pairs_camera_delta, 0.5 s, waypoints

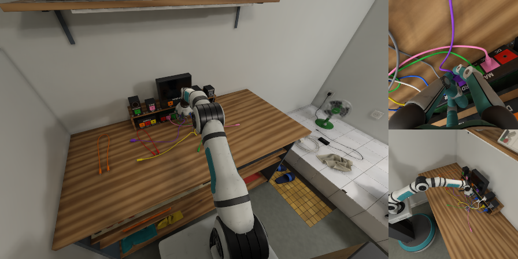R -92 -89 1098, -20 48 86, -42 -83 36, 31, tips 0 28 100, 11 -3 148, 17 12 147, -15 14 148, -7 -2 147. Base. Camera 734, 0 -73 -68

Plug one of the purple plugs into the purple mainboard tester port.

position x=-6 y=+0 z=+16 rotation rx=+0.1 ry=+0.0 rz=+0.0 grip=-16 thumb thumb_x=+0 thumb_y=+0 thumb_z=-1 index index_x=-5 index_y=+0 index_z=-2 middle middle_x=-13 middle_y=-6 middle_z=-6 ring ring_x=+8 ring_y=-2 ring_z=-3 little little_x=+13 little_y=+6 little_z=-9 | base forward=+0 left=+0 turn_left=+0.0
